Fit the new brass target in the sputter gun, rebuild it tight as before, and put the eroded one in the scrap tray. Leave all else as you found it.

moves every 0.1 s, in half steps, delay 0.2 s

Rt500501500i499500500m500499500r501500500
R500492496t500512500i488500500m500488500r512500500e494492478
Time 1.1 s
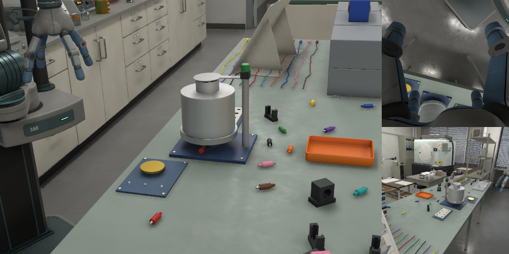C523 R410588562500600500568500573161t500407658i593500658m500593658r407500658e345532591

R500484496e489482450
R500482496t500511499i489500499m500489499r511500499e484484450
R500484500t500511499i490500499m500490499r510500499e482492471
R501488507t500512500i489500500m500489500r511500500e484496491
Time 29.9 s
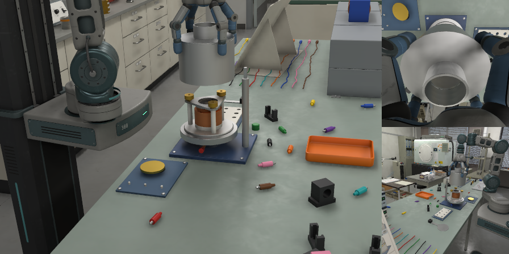C523 R506569548500600500588500548133t500425657i575500658m500577658r424500657e435516542

R502506429
R501534420
R500552416
R501562417
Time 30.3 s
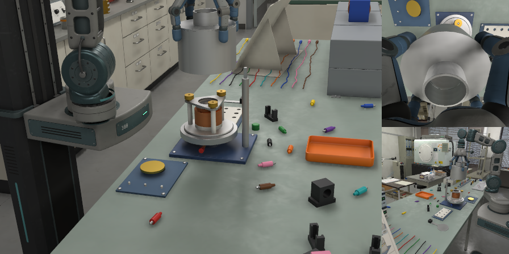C523 R507562536500600500588500548133t500425657i575500658m500577658r424500657e437517541

R501566420i458501498m499456498r545501498
R502570424i458501498m499456498r545501498
R501574427i458501498m499456498r545501498
R501576430i458501498m499456498r545501498
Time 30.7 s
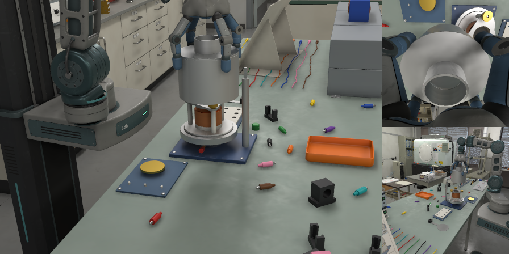C523 R507576518500600500587500548133t500425657i575500658m500577658r424500657e438517538

R501576430i458501498m499456498r545501498
R502578432i458501498m499456498r545501498
R502580434i458501498m498456498r545501498
R501582440i458501498m498456498r545501498
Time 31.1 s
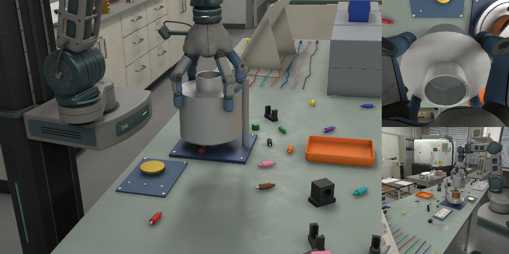C523 R507592503500600501587500549133t500425657i575500658m500577658r424500657e442519533

R501582447i458501498m498456498r545501498
R501570467i458501498m498456498r545501498
R501556487i458501498m498456498r545501498
R500536500i458501498m498456498r545501498
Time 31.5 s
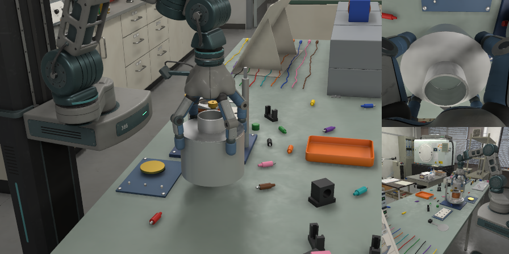C523 R507611489500600501588500548133t500425657i575500658m500577658r424500657e449523525

R500524503t500521501i468501500m499466501r534501500
Rt500507501i489500502m500489502r511500502
Rt500499500i501500500m500501500r499500500
Rt500497500i503500500m500503500r497500500
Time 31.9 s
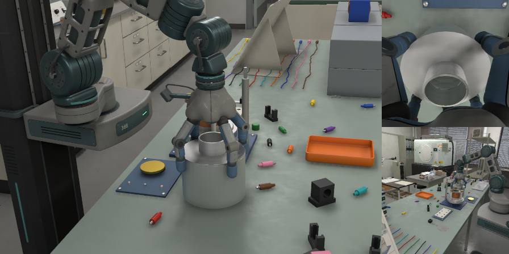C523 R507620488500600500588500548133t500425657i575500658m500577658r424500657e452525523

Rt500495500i505500500m500504500r496500500
R500502500t500491500i508500500m500508500r493500500
Ri507500500r494500500
Rt500497500i503500500m500501500r498500500
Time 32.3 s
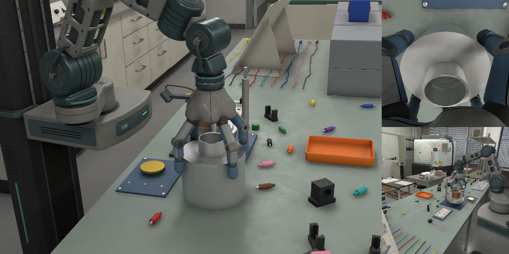C523 R507620488500600500588500548143t500420657i580500658m500582658r419500657e452525523

hold
hold
R500488500
R500476500
R501458502
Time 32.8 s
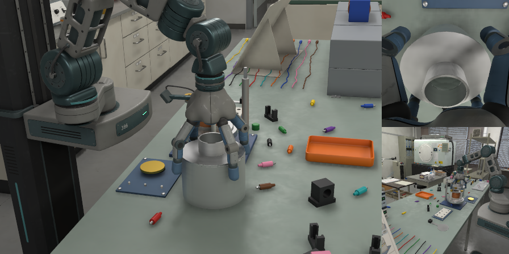C523 R507620488500600500588500548150t500415657i585500658m500584658r415500657e452525523

R500446503500502500500
R498436507500510500500
R496434515501520502500t500507500i495500500m500495500r507500500
R494446529501536502500t500513500i489500500m500488500r513500500
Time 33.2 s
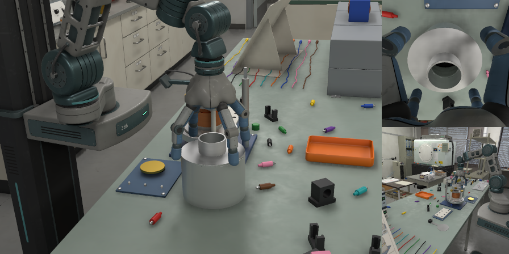C523 R507611488501600500588500547150t500415657i585500658m500584658r415500657e449523525

R494462539500550500500t500513500i489500500r512500500
R491478539500554500500t500512500i489500500m500489500r512500500
R492488536500550500500t500513500i489500500m500489500r512500500
R494494539501552502500t500513500i489500500m500489500r512500500e482496513
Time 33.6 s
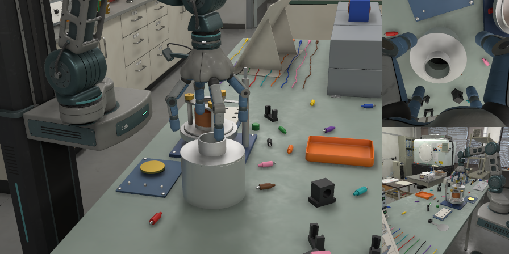C523 R506600495500600499598500519127t500428657i575500658m500574658r427500657e445520530

R491496546501560502500t500512500i489500500m500489500r512500500
R490496547502564499500t500512500i489500500m500489500r512500500
R491496549502566499500t500512500i489500500m500488500r512500500
R491496549500566500500t500512500i489500500m500488500r512500500
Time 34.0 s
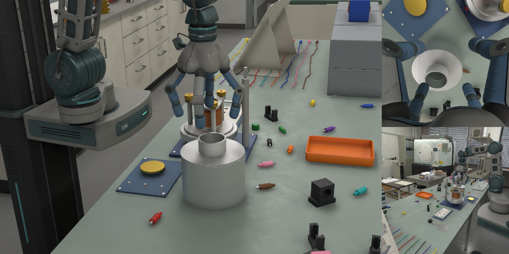C523 R504599504500600499597500477098t500444657i562500658m500561658r441500657e441518533

R488498548501566502500t500512500i488500500m500488500r512500500
R489498550503564500500t500512500i488500500m500488500r512500500
R491498549502564499500t500512500i487500500m500487500r512500500
R491498549500566500500t500511500i487500499m500487499r512500500
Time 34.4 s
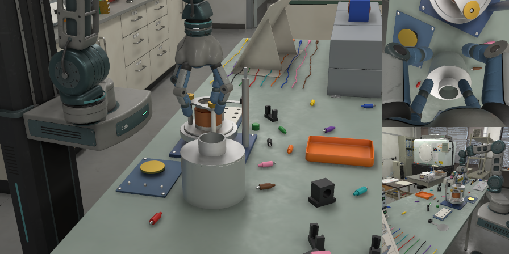C523 R502598514500600500575500433069t500460657i549500658m500547658r455500658e436517538

R490498547501566502500t500505500i486500499m500487499r512500500
R490498547501566502500t500504500i488500500m500493500r505500500
R488500548500566500500i495500500m500495500r505500500
R489500550502566499500t500501500m500499500r501500500
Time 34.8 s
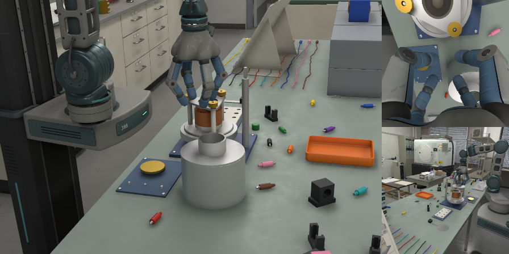C523 R500598525500600500535500406042t500471657i533500657m500532657r469500658e432516541

R491498549502566499500t500505498i493500497m500492497r509500497e483502500
R490498547500566500500t500501500i497500500m500497500r502500500
R490498547501566502500t500504499i493500498m500494498r506500498
R491498549503566500500t500498501i501500501m500501501r498500501
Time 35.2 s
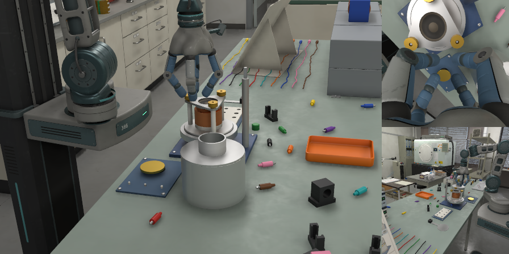C523 R498598535500600499486499401033t500475657i527500656m500527656r475500656e428517543

R491500549502566499500
R489500545500564500500
R490498544500558500500
R495498534501546502500
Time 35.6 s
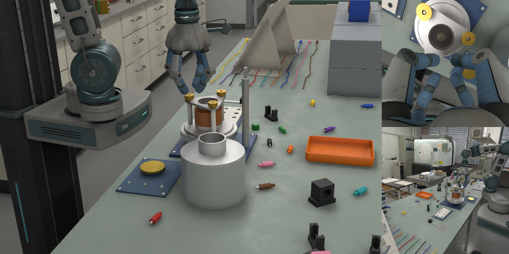C523 R495598546500600500441500419033t500474657i526500657m500526657r474500657e425518543

R497500522501532502500
R498500511500516500500
hold
hold
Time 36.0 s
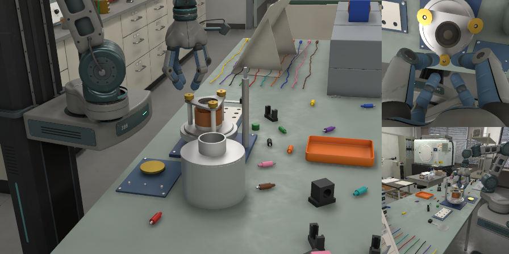C523 R494597552500600500420500440034t500473657i526500657m500526657r474500657e424519542

hold
R500516500500512500500
R502532499500522500500
R502538499500526500500
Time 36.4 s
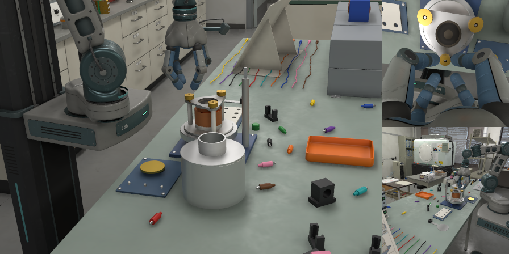C523 R494598552500600499419500442034t500473657i526500657m500526657r474500657e424519542

R502534499502524499500
R499520498502514499500
hold
R500500500
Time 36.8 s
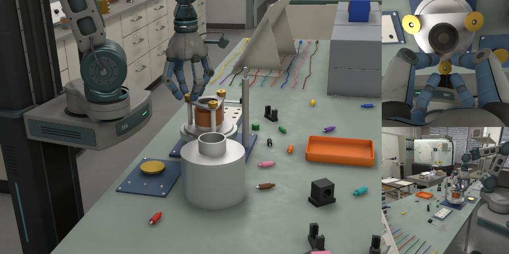C523 R494605552500600500410500457034t500473657i526500657m500526657r474500657e426519543

Rt500506500i495500500m500495500r505500500
Rt500512500i489500500m500489500r511500500
Ri489500500m500489500r511500500
Rt500504497i493500497m500494497r507500497
Rt500511492i484500490m500485490r517500489
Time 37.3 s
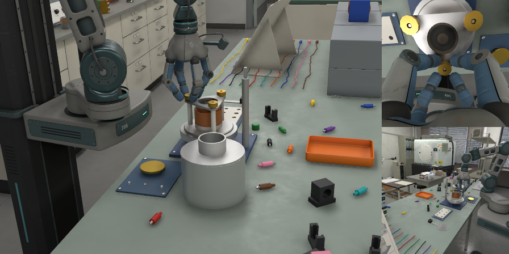C523 R494605552500600500409500458025t500479658i522500657m500522657r478500657e426519543

Rt500518488i474500482m500474482r528500481
Rt500514492i480500488m500481489r521500487
Rt500512494i483500490m500483491r519500489
hold
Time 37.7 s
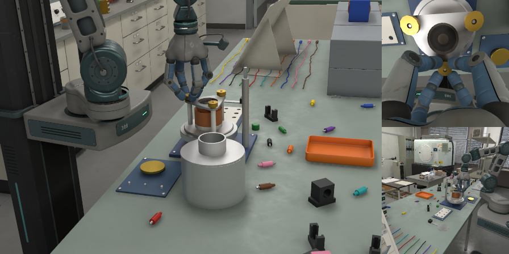C523 R495606552500600500409500457018t500481656i518500656m500518656r481500656e426519543

hold
R500496500500476500500
R500496500500448500500
R500498500500418500500
R499496498500394500500t500513493i481499489m500482489r521499488
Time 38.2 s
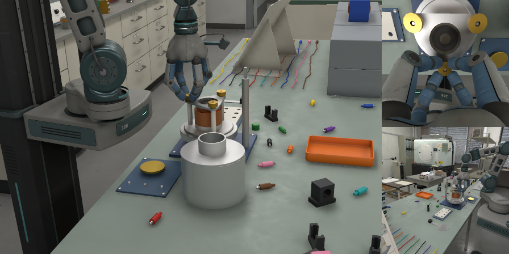C523 R495606552500600500415500447019t500481656i518500656m500518656r481500656e426519543

R499496498500384500500t500515492i478499487m500479487r524499486
R499496498500382500500t500517490i475499484m500476485r527499483
R499496498500380500500t500518490i474499483m500475484r528499482
R497496500500380500500i474499483r528499482
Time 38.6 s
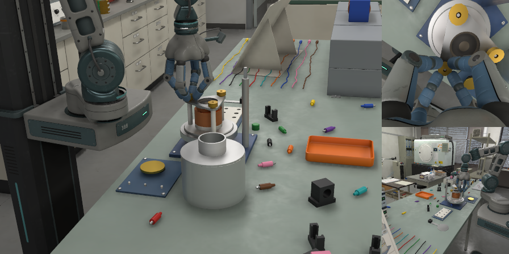C523 R495606552500600500477500403018t500481656i518500656m500518655r481500656e427518542

R497496500500382500500i474499483r528499482
R499496498500382500500
R499496498500382500500
R499496498500382500500
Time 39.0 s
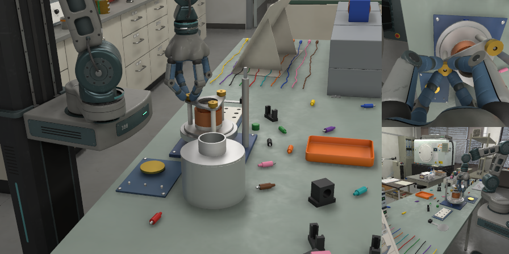C523 R495606552500600500561500420018t500481656i518500656m500518655r481500656e427518542

R499496498500382500500
R499496498500382500500
R498496497500382500500
R498496497498382501500
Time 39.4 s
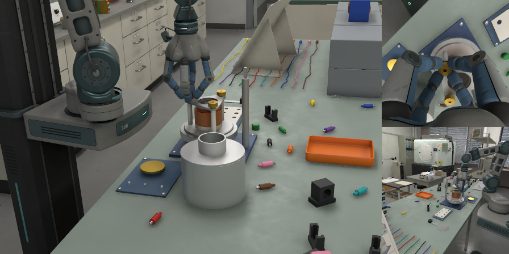C523 R495606552500600500600500496018t500481656i518500656m500518655r481500656e427518541

R499496498498382501500i473499483r528499482
R499496498500382500500i473499483r528499482
R498496497500382500500i474499483r528499482
R499496498500380500500i474499483r528499482
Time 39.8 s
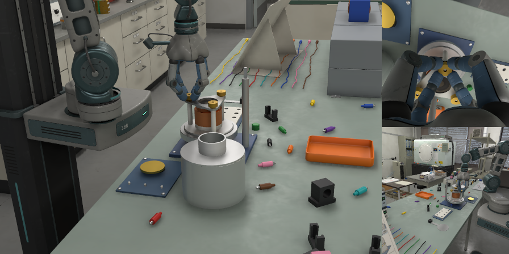C523 R495606552500600500567500575018t500481656i518500656m500518656r481500656e427517541

R500496497500382500500t500517491i474499483r528499482
R500496497499382498500i474499483r528499482
R499496498499382498500i474499483r528499482
R499496498500382500500i474498483r528499482
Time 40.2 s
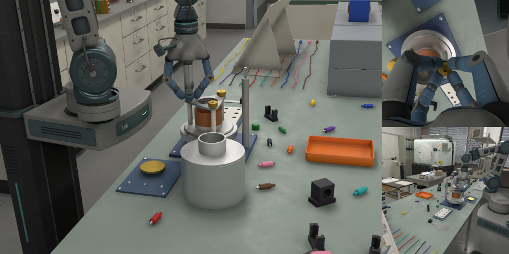C523 R494606552500600500485500599018t500481656i518500656m500518656r481500656e427517541

R500496497500382500500i474498483r528498482
R499496498500386500500i474498483r528498482
R499496498500406500500i474498483r528498482
R499496498500430500500t500513493i480499488m500480488r522499487
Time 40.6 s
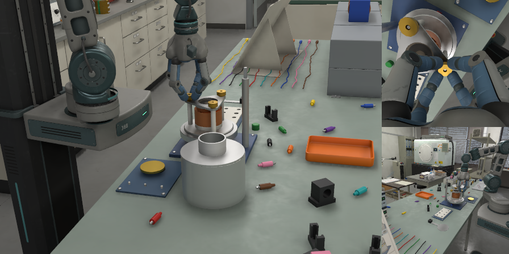C523 R494605552500600500414500551018t500481656i518500656m500518656r481500656e427517541

R499496498499462498500t500504498i493500497m500493497r508500496
R499496498499486498500t500499500i501500500m500501500r499500500
Rt500497500i503500500m500503500r497500500
Rt500496500i505500500m500505500r496500500
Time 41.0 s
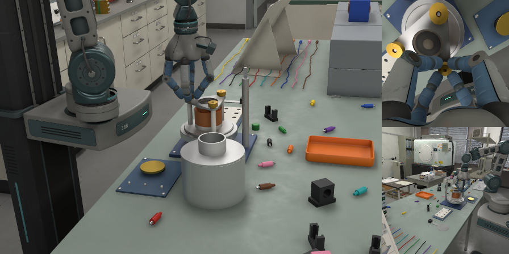C523 R494605552500600500401500510020t500480656i518500656m500519656r480500656e427517541

Rt500494500i507500500m500507500r494500500
Rt500495501i507500501m500506501
R501500502501504502500t500496501
R501500502501524502500m500502501r498500501
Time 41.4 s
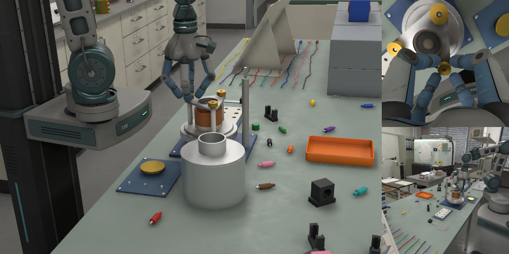C523 R494605552500600500401500510032t500474656i524500656m500525656r474500657e427517540

R500500500500550500500m500502501
R499500498500580500500
R500500500500604500500
R500500500500614500500
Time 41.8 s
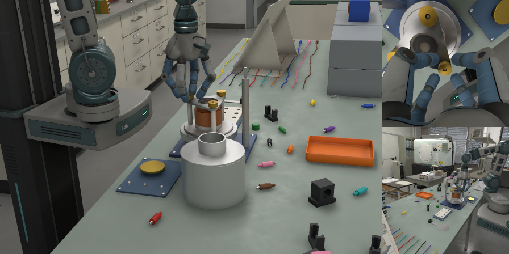C523 R494605552500600500407500535037t500472657i528500657m500528657r472500658e427517541

R500500500500616500500e502496496
R500500500500618500500
R497500500500618500500
R501500502500616500500
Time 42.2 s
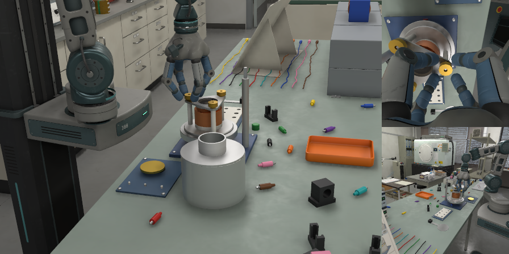C523 R494605552500600500464500593038t500472657i528500657m500528657r471500658e427517540

R501500502500616500500
R500500500500616500500
R500500500500616500500
R500500500500618500500
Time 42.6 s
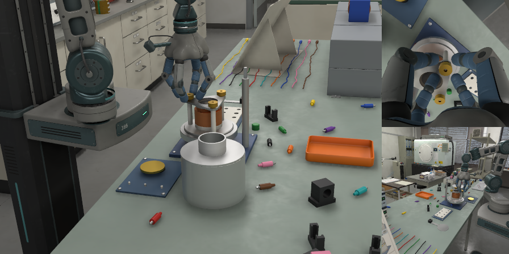C523 R494605552500600500548500587038t500472657i528500657m500528657r471500658e427517540

R500500500502618499500
R500500500502616499500
R500500500500616500500
R500500500501616502500
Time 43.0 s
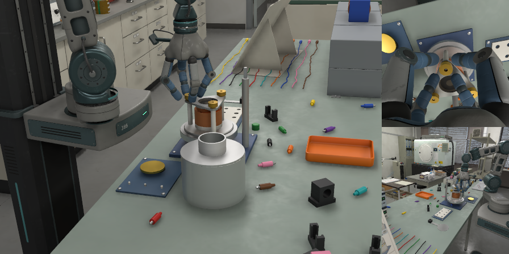C523 R494605552501600500598500519038t500472657i528500657m500528657r471500658e427517541

R500500500500616500500
R499500498500616500500
R500500500502616499500
R500500500502618499500
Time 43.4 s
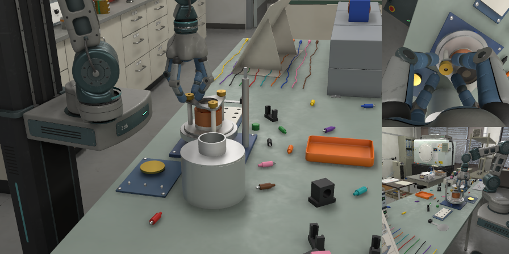C523 R494605552500600499578500438038t500472657i528500657m500528657r471500658e427517541

R500500500500618500500
R500500500500616500500e503498498
R500500500500612500500t500505501i496500501m500494500r506500500
R499498498500592500500t500511501i489500501m500488500r513500500
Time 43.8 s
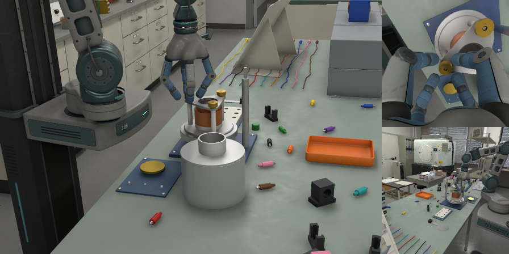C523 R494605552500600500502500400038t500472657i528500657m500528657r471500658e426518542

R501500502500566500500t500512500i489500500m500488500r513500500
R501500502500536500500t500502499i497500499m500497499r503500499
R499500498500510500500t500504496i494500495m500495495r506500495
R500500497500478500500t500509494i486500492m500487492r513500491
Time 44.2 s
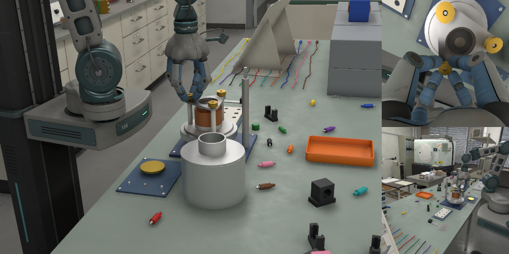C523 R494605552500600500445500416021t500480659i520500658m500520658r480500659e427518542

R502500499500450500500t500512493i483500490m500484491r517500490
R500498500500418500500
R500498500500394500500t500510495i485500492
R500498500500386500500
